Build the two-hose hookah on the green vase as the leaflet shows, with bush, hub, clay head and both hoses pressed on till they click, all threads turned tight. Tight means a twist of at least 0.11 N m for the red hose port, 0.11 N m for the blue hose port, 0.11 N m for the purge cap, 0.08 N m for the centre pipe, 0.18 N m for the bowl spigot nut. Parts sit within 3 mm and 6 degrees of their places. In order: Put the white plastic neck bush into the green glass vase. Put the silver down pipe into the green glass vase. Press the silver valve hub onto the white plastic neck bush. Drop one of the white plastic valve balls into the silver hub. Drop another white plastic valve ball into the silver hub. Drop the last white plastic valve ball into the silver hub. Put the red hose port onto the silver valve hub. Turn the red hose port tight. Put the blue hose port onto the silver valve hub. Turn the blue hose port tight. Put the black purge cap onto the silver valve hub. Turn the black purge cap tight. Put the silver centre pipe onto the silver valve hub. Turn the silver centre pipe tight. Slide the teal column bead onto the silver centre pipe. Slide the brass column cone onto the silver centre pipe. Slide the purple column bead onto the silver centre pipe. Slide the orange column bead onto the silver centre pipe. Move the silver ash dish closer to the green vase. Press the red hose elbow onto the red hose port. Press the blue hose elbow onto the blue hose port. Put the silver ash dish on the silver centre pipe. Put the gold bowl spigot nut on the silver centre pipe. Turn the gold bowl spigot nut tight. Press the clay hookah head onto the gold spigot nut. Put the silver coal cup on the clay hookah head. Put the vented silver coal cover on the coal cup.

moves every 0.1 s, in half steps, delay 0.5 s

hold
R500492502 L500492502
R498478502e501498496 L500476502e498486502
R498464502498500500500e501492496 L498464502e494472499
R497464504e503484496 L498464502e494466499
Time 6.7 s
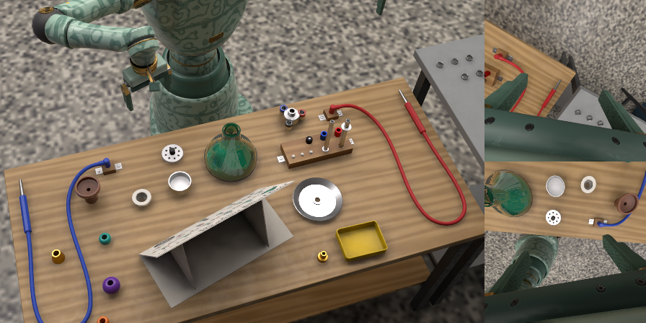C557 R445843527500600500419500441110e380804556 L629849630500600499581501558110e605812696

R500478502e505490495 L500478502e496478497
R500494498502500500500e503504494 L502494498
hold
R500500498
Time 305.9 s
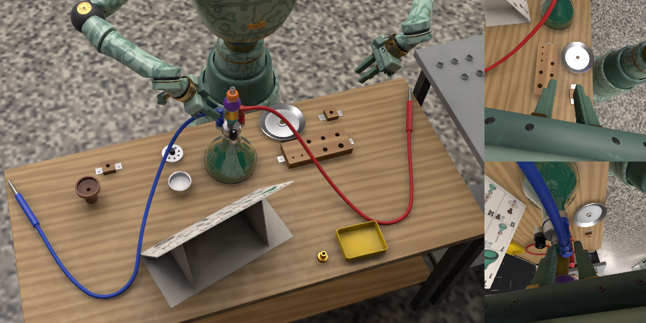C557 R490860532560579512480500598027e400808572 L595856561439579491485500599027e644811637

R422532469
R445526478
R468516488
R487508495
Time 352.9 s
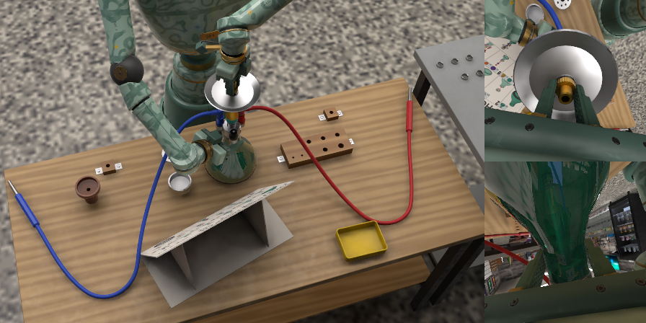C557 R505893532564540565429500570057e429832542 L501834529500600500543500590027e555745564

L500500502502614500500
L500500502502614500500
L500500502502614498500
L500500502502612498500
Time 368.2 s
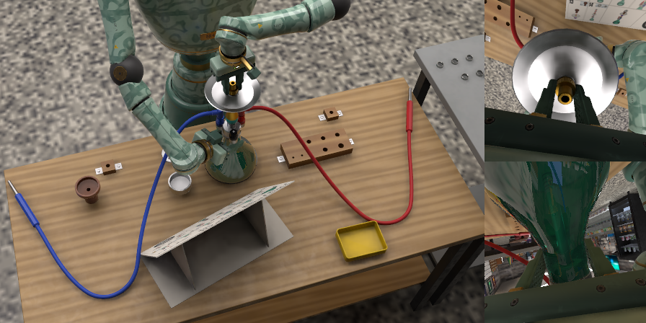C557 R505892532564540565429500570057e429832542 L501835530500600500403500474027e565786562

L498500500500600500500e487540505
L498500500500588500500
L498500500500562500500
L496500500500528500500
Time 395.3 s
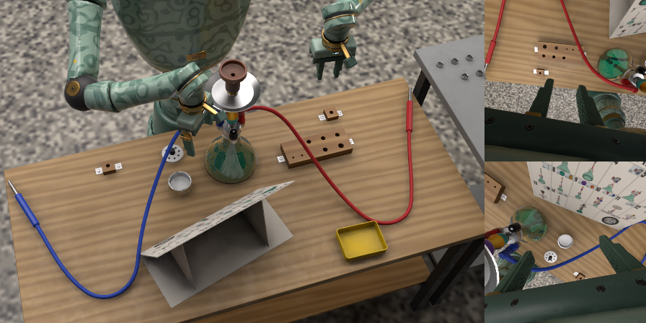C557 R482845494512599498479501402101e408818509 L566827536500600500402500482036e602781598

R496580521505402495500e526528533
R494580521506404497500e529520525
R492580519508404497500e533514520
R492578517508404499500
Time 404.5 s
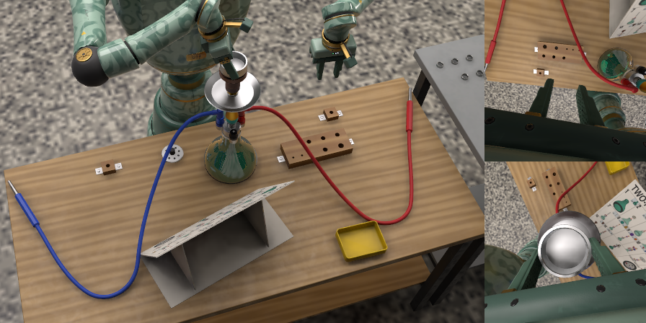C557 R502811531535594505511501401071e420777497 L566827536500600500402500482036e602781598

hold
R500500500
R500500500500500500513
hold
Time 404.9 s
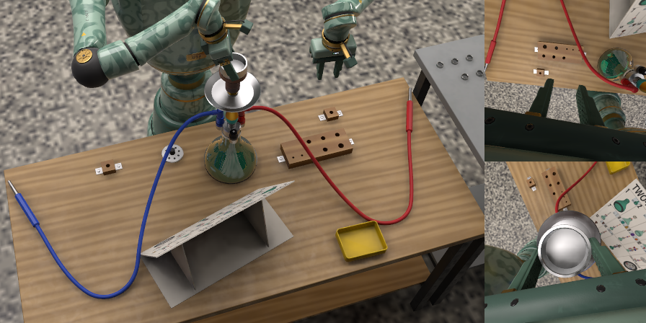C557 R502812531535594505511501401071e420778497 L566827536500600500402500482036e602781598

hold
hold
R498498500
R494488501
R490472499
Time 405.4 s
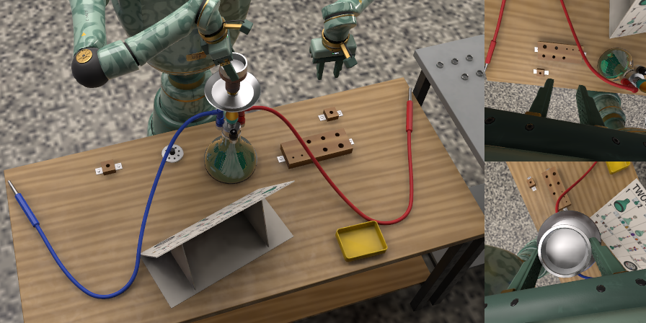C557 R502812531535594505511501401084e420778497 L566827536500600500402500482036e602781598

R482454498498500502500
R468446498498500504495e482458500
R443478495499500508500e460478499
R422524491499500512500
R424568491499500512500
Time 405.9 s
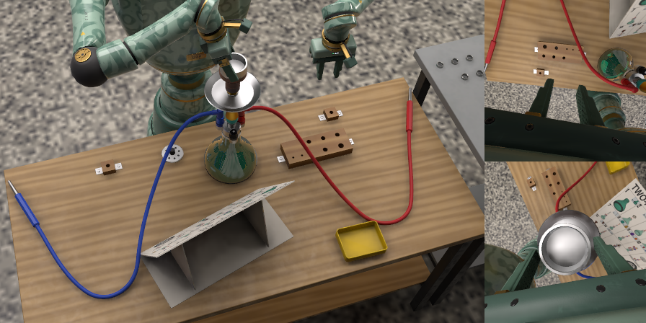C557 R501809530535594505511501401084e419775497 L566827536500600500402500482036e602781598

R435598493499500510500
R439612497499500510495e447580508
R442612501499500510500e449582514
R440610505499500510495e450578522
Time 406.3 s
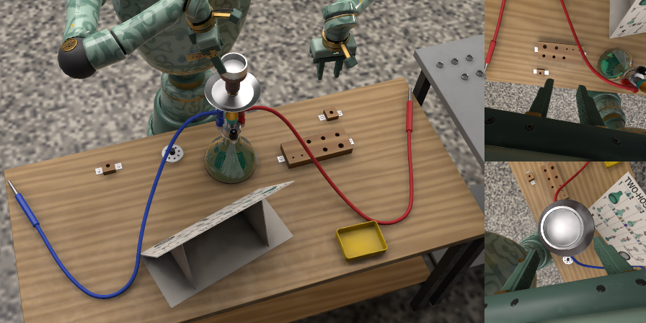C557 R492804529531595503511500401084e413770496 L566827536500600500402500482036e602781598

R440610507499500510500e449576528
R443608511499500510495
R443608513497500508500
R444608517497500508495
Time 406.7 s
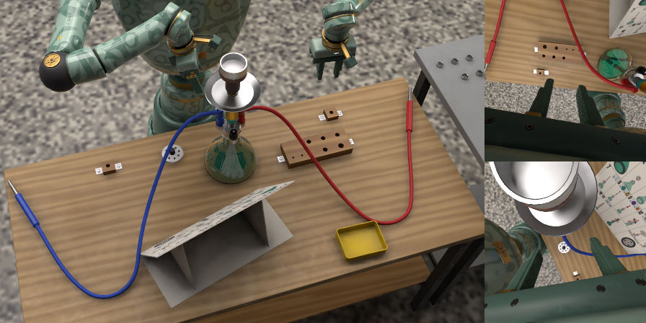C557 R476829528523597503511501401074e397787498 L566827536500600500402500482036e602781598

R444608523499500508500
R446606524499500508495
R447608526497500510500
R451608526497500508495
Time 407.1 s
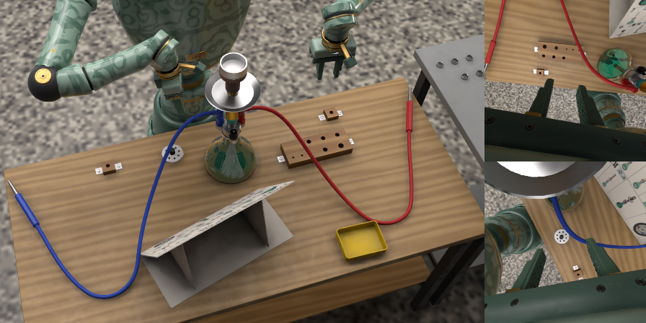C557 R463853530516599502511501401064e386803505 L566827536500600500402500482036e602781598

R455610525499500508500
R470612518499500508495
R487610510499500508500
R508594503499500506500
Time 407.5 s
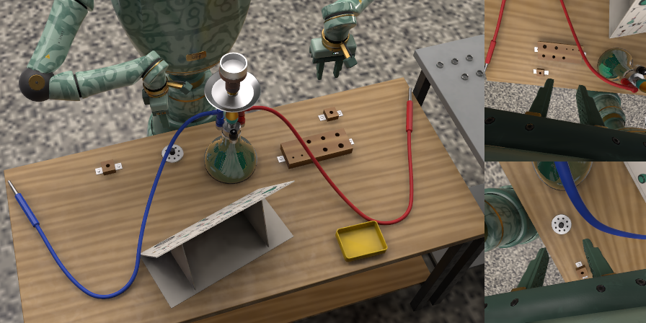C557 R452878535510600501511500401054e377815516 L566827536500600500402500482036e602781598

R524574497498500504500
R526550495498500504500
R520530496
R510512499
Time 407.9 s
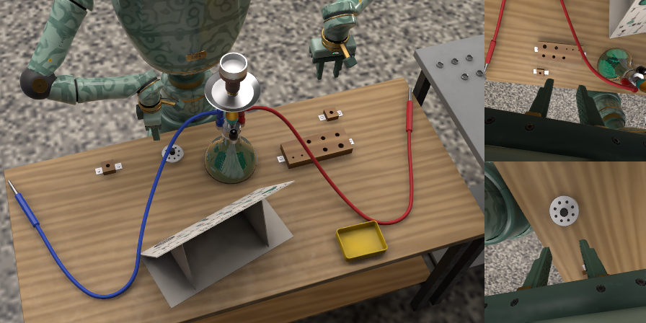C557 R445903539503600501511501401044e376825524 L566827536500600500402500482036e602781598

R502502500
hold
hold
R508504501
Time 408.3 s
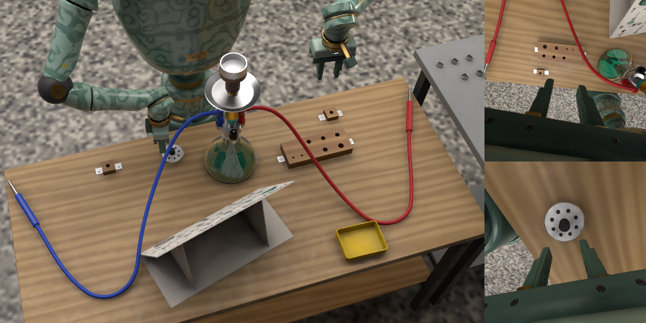C557 R450916538500600500511500401044e384831526 L566827536500600500402500482036e602781598

R514512502
R520522502
R522528499
R520524498
R512516499
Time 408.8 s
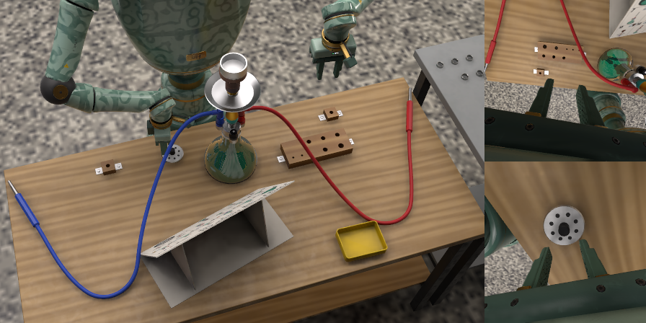C557 R450916538500600500511500401044e385832526 L566827536500600500402500482036e602781598

R506508499
R504504500
hold
R500500500500500500460
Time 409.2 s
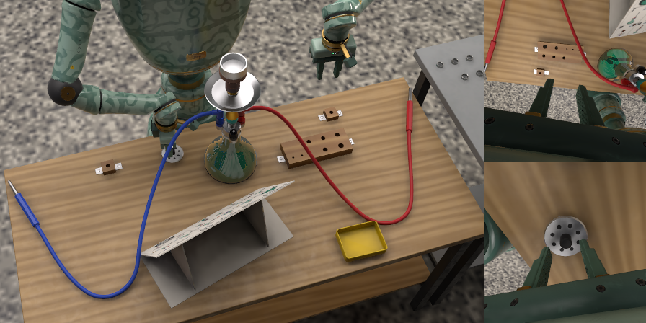C557 R455921538500600500511500401044e391835527 L566827536500600500402500482036e602781598

R500500500500500500460
R500500500500500500477
hold
R498498500
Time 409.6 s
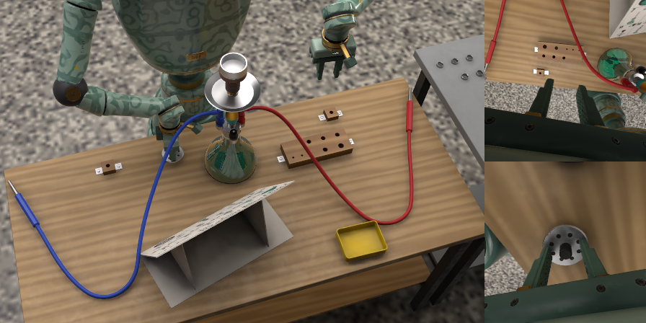C557 R456923538500600500511500401044e392835528 L566827536500600500402500482036e602781598

R492488501
R484474504
R473448507
R467424512
R474400519
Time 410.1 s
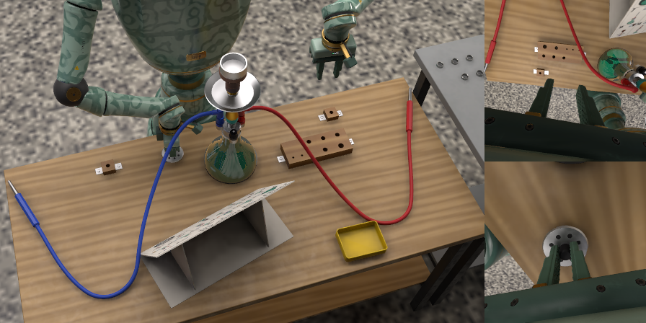C557 R456923538500600500511500401017e392835528 L566827536500600500402500482036e602781598

R487386524
R503380522
R518378520e523468459
R528378515e544464447
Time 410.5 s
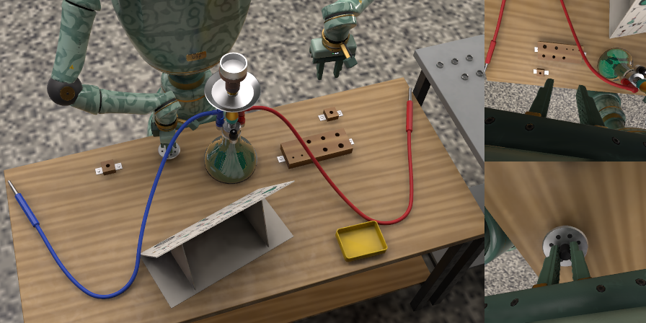C557 R452914539500600500511500401017e384831526 L566827536500600500402500482036e602781598

R533380506e557454439
R536378498500500500500e569438432
R539378491e573418431
R541380487e573404437
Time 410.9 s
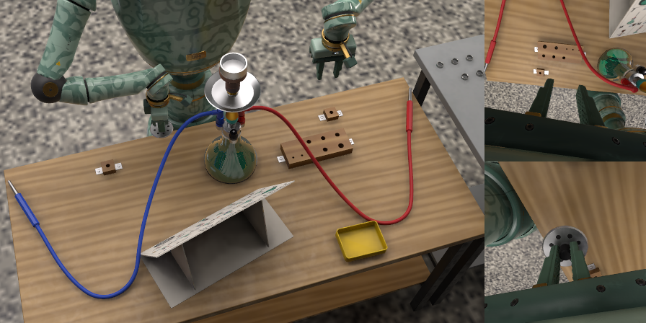C557 R450889544501600500511500401017e382824520 L566827536500600500402500482036e602781598

R541380485e566392448
R541380485e558388461
R543378485502500500500e549388474
R543378485e538390483
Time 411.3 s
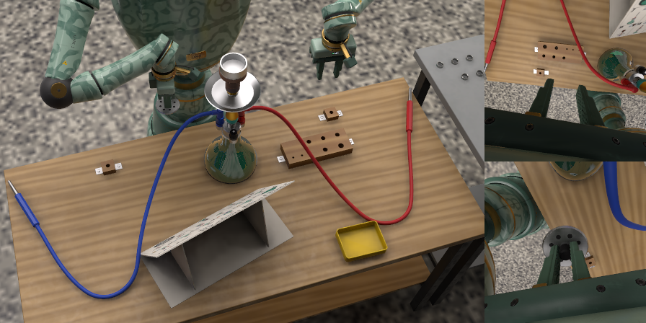C557 R457862544501600500511499401017e396810506 L566827536500600500402500482036e602781598

R541380485e534394494
R543380485e530396503
R549382484e533402510 Le500498500
R560390483e542414517
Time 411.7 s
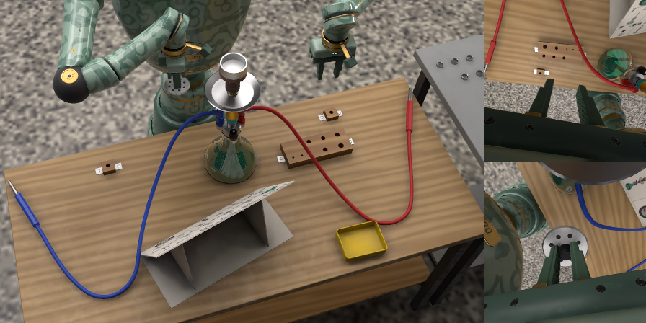C557 R465836541500600499511499401017e409786497 L566827536500600500402500482036e602781598

R575402483e555430522
R597428483
R609458483
R599498486
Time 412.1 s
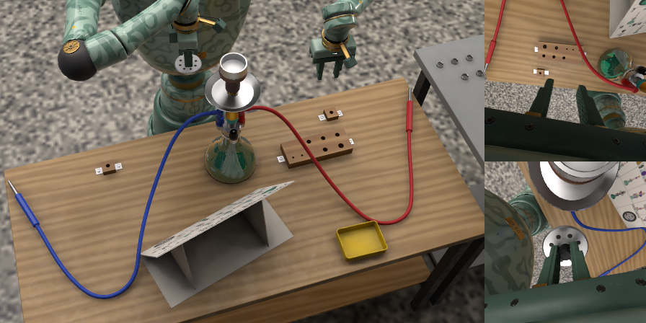C557 R475810537500600500511500401017e416763497 L566827536500600500402500482036e602781598

R579530489
R545538493e539540504
R516532498e514534496
R502518502e506520497
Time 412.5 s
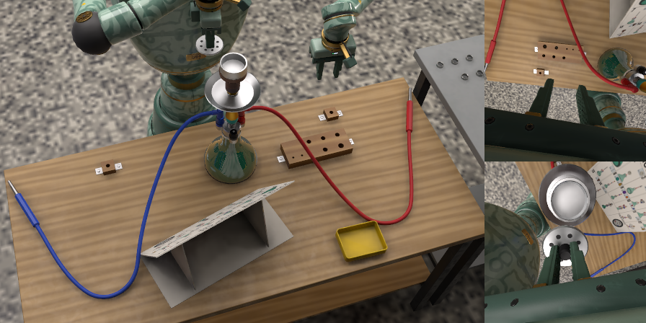C557 R493792533499600500511501401017e432751503 L566827536500600500402501482036e602781598

hold
hold
hold
R488506499
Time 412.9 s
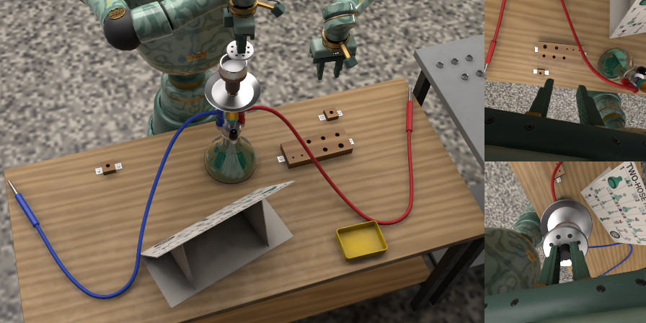C557 R507797531500600500511500401017e441758505 L566827536500600500402500482036e602781598

R475512497
R475514497500502502500
R482514498
R490512499
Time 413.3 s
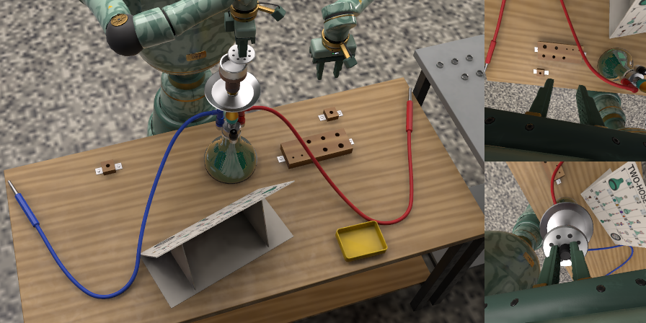C557 R507798531500600500511500401017e441759505 L566827536500600500402500482036e602781598

R496510500
R498508500
R500508500
R500508502
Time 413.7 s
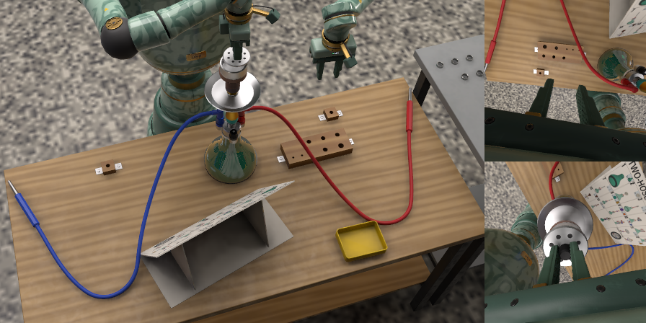C557 R503801531500600500511500401017e437760503 L566827536500600500402500482036e602781598

R500508502
R500508502
R498504500
R498502500
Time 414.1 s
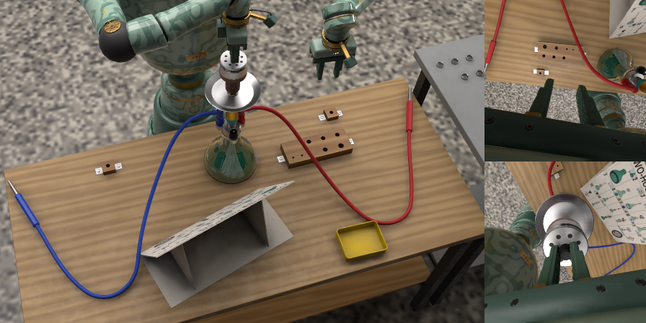C557 R502804530499600500511500401017e437762502 L566827536500600500402500482036e602781598

hold
hold
hold
R500500500500500500512
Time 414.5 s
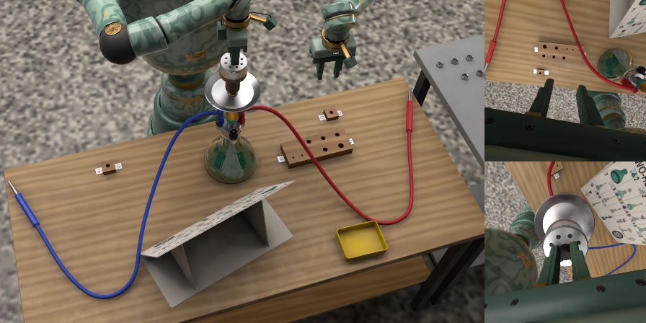C557 R502806531499600500511500401017e437763502 L566827536500600500402500482036e602781598

hold
hold
hold
R500492500
R500480500
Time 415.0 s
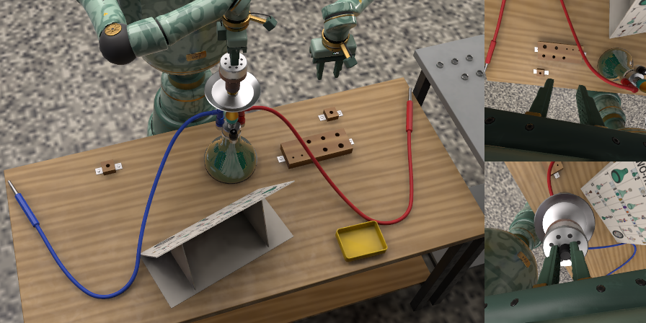C557 R502806530499600500511500401022e437763502 L566827536500600500402500482036e602781598

R490466503
R473454507e476466499
R443456511e451468492
R411472514500500500500e426474486
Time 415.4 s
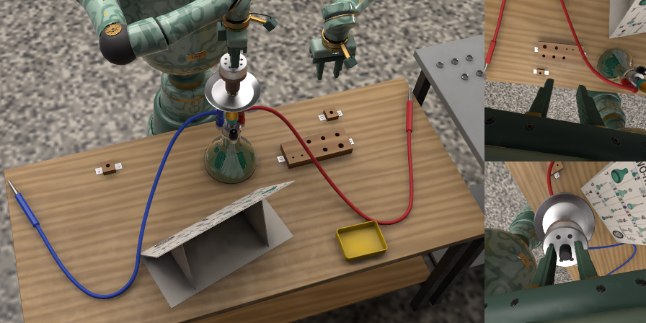C557 R502805530499600500511500401029e437763502 L566827536500600500402500482036e602781598

R397488516e416486486
R403498515
R427502513
R453502508
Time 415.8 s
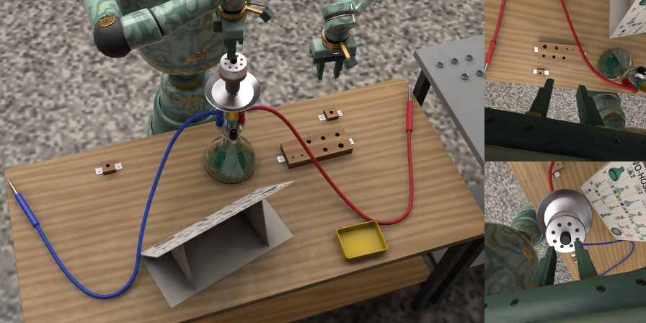C557 R496797531499600500511500401029e431756502 L566827536500600500402500482036e602781598

R472502505
hold
hold
hold
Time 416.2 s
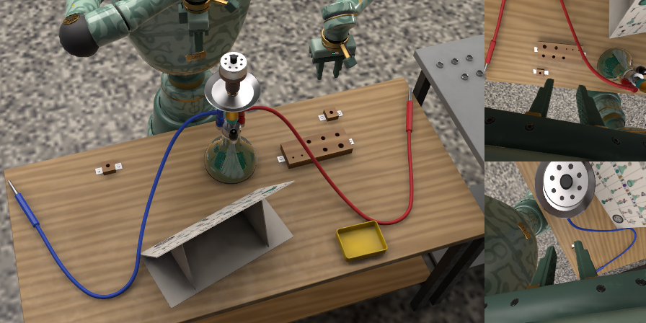C557 R476795534500600500511500401029e414754499 L565827536500600500402500482036e602781598

hold
hold
hold
hold
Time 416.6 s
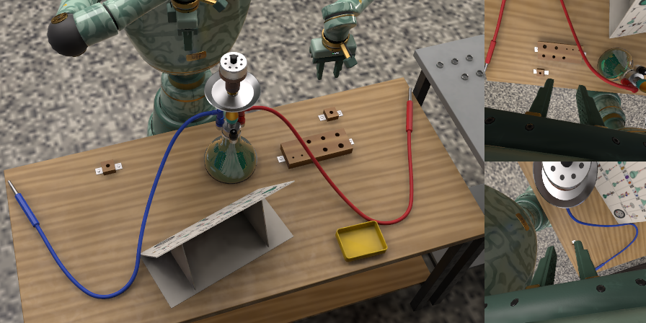C557 R473796535499600500511500401029e411754499 L566827536500600500402500482036e602781598

hold
hold
hold
hold
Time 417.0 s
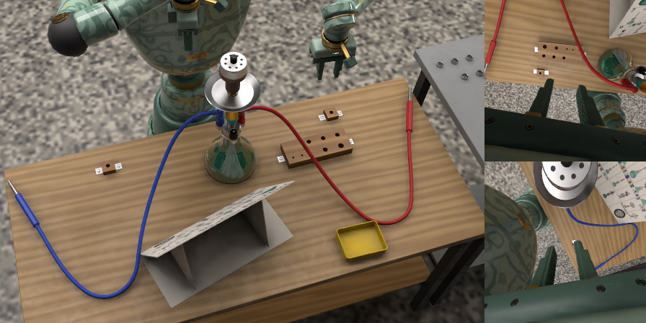C557 R473796535499600500511500401029e411754499 L566827536500600500402500482036e602781598

hold
hold
hold
hold
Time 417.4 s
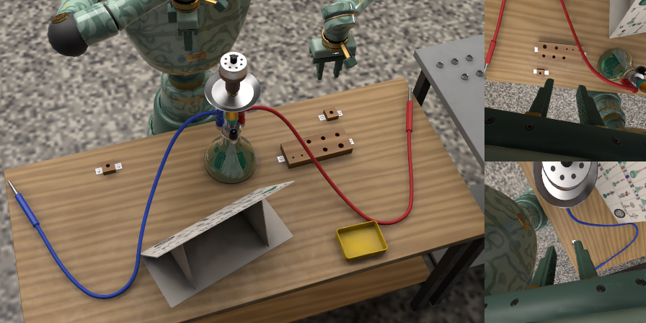C557 R473796535499600500511500401029e411754499 L566827536500600500402500482036e602781598

done
